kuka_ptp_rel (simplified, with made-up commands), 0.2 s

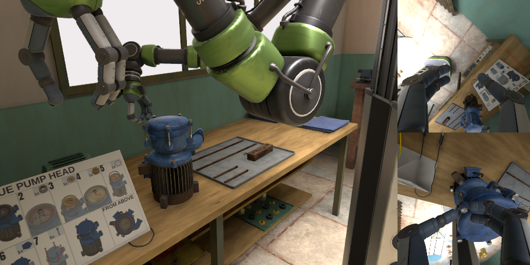R joints -7 39 55 33 -92 108, 660 -104 321, -16 -12 -98, -10 -99 14, 18, tips 0 -18 129, 12 16 130, -12 18 131. L joints 43 25 117 30 -109 152, 474 510 537, 0 -1 -100, 100 -6 0, 50, tips 0 34 145, 12 -33 147, -12 -33 146. Torso joints 824. Base. Camera 264 814 592, 20 -93 -31, -98 -19 -4

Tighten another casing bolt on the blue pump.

R: PTP_REL {A1 0.01, A2 -0.03, A3 0.48, A4 0.02, A5 -0.38, A6 0.24}
L: GRIP(49.9)
